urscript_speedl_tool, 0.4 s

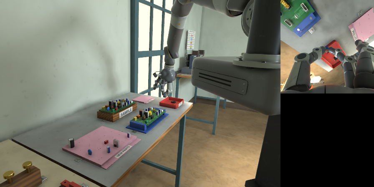R 166 319 1175, -8 97 21, -33 -23 91, 6, tips 0 -16 175, 30 95 176, 0 13 177, -30 95 176. Base. Camera 419, 0 26 96, 100 -1 0

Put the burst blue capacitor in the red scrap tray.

speedl(in_tool([-0.189, 0.167, 0.064, -0.43, -0.04, 0.08]), a=5)
rq_move(255)
set_thumb([0.000, 0.000, 0.000])
set_index([0.000, 0.000, 0.000])
set_middle([0.000, 0.000, 0.000])
set_ring([0.000, 0.000, 0.000])
set_base([0.000, 0.000, 0.000])
